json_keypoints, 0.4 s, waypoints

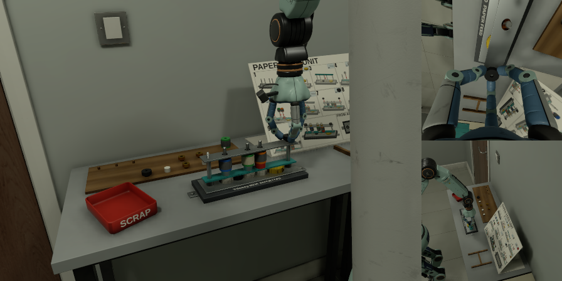R 399 -51 106, 0 -1 -100, 96 -28 0, 22, tips 0 -19 146, 16 10 146, -17 8 146. Base. Camera -199 371 357, 89 -31 -34, -36 -93 -7
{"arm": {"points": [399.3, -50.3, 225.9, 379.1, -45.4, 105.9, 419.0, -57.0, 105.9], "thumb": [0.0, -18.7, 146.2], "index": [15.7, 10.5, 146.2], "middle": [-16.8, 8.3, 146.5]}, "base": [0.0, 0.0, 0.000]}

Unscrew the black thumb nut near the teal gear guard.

{"arm": {"points": [398.8, -50.2, 226.2, 388.0, -59.1, 106.3, 409.1, -42.6, 106.2], "thumb": [0.0, -6.0, 141.1], "index": [2.0, -1.4, 137.3], "middle": [1.5, 1.5, 136.4]}, "base": [0.6, -0.4, 0.001]}
